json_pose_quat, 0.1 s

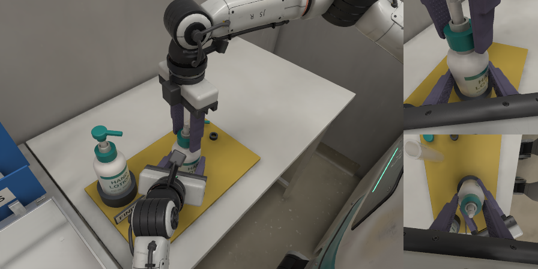R 481 45 179, 0 0 -100, -99 17 0, 54. L 485 38 87, 45 -74 -50, -85 -52 0, 67. Base. Camera 196 332 627, 44 -52 -73, -73 -68 5
{"right": {"position": [0.481, 0.045, 0.179], "rotation": [0.002, 0.644, -0.765, 0.000], "gripper": 0.054}, "left": {"position": [0.485, 0.038, 0.087], "rotation": [0.244, 0.755, -0.423, 0.437], "gripper": 0.067}, "base": [0.000, 0.000, 0.000]}

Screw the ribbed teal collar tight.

{"right": {"position": [0.481, 0.045, 0.181], "rotation": [0.002, 0.688, -0.726, 0.000], "gripper": 0.055}, "left": {"rotation": [0.244, 0.756, -0.422, 0.437], "gripper": 0.057}}
